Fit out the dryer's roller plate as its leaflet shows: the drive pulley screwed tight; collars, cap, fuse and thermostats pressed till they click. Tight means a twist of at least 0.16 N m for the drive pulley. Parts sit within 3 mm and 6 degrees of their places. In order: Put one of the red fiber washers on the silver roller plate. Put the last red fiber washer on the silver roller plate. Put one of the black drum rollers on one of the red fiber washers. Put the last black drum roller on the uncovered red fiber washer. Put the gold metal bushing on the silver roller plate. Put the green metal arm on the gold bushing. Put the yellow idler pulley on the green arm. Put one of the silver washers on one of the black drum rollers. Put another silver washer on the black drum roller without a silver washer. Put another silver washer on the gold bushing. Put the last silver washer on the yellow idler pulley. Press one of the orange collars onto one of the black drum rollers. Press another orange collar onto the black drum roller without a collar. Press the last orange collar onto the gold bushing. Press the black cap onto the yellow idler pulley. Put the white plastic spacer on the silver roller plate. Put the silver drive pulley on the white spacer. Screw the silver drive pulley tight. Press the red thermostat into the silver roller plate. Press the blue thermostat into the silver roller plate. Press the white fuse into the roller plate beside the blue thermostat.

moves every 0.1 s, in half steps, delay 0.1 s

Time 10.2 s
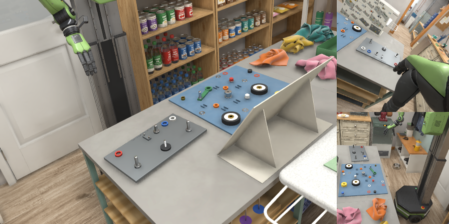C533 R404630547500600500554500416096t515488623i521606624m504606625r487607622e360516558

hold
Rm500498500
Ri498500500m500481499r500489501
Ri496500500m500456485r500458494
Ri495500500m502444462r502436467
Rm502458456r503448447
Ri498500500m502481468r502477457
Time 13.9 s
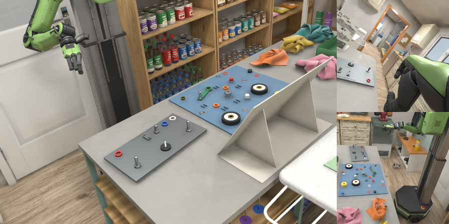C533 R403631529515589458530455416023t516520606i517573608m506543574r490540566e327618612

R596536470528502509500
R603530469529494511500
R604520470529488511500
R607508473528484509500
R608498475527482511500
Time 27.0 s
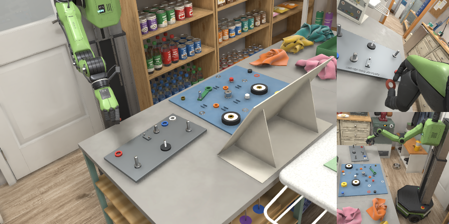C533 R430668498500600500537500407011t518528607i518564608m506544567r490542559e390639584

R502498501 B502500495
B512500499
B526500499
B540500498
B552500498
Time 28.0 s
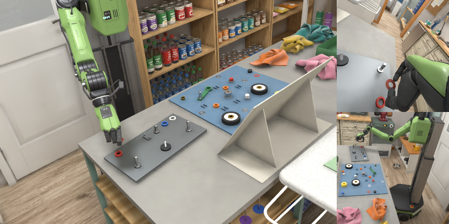C533 R439668463500600500533500406011t518528607i518564608m506544567r490542559e400639553

B537500496
B524500498
hold
R499496504
hold
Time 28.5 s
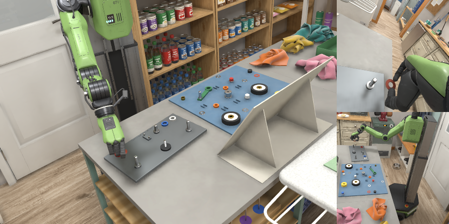C533 R443669450500600501533501405011t518528607i518564608m506544567r490542559e406639537

hold
hold
hold
hold
R513500502500496500500
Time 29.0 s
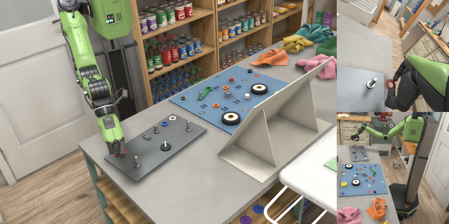C533 R443668450500600500533500405011t518528607i518564608m506544567r490542559e405639538

R528504503500492500500
R538504503500490500500
R535506504500490500500
R529512502498492499500
R520520503498494499500
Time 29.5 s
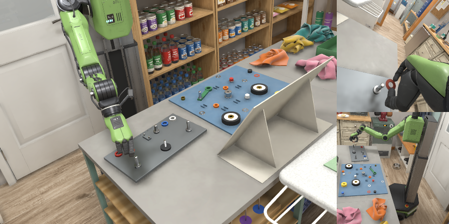C533 R451670451500600500540500408011t518528607i518564608m506544567r490542559e410637538

R512528501
R504534501
R502536501
R500534500
R500534500
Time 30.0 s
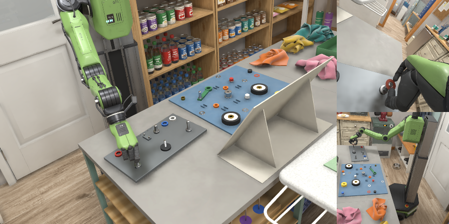C533 R452677451500600500541500409011t518528607i518564608m506544567r490542559e410638539

R500534500
R499530502
R499522502
R500512500
hold
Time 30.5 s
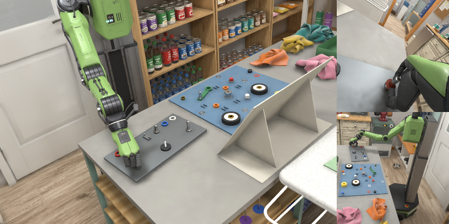C533 R452685451500600500541500409011t518528607i518564608m506544567r490542559e410639539

R500500500
hold
Rt499501499i501497498r500499501
Rt499500500i500499500r500500501
Rt500499500i500501500r500501500
Rt500498500i499502500r500501499
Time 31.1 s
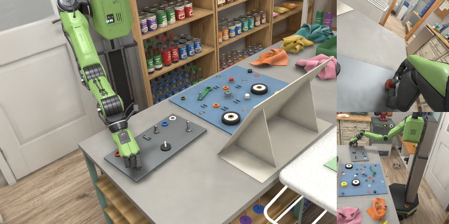C533 R452685451500600500541499409011t517528607i518564608m506544567r490541560e410639539

Rt500496500i499504500
Rt499492500i499509500m500499503r500499502
Rt499494500m500499505r500498504
Rm500500505r500499505
Ri500502499m500500504r500499504
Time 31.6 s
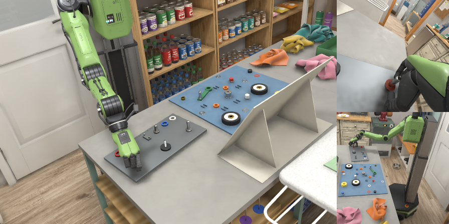C533 R452685451500600500541500409023t516521607i516573608m506543571r490541562e410639539

Ri500500499
R500496500r500499502
R500476500r500500501
R500450500
R499420502
